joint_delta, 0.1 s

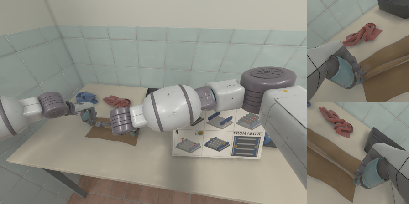R joints 112 13 -106 115 44 -89 112, 589 153 53, 0 0 -100, 100 -6 0, 0, tips 20 49 154, 25 67 156, 5 61 153. L joints 89 81 -82 118 51 -49 49, 641 412 49, -1 0 -100, -100 4 1, 0, tips 21 -46 154, 30 -65 155, 6 -60 154. Torso joints 461. Base. Head 6 40. Camera 211 8 589, 76 7 -64, 10 -100 0

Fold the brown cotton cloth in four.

R494497496505495491509501t505531487i503479490m501493496 L497500499499500505496501t503470488i498518492m501508496 B500500500
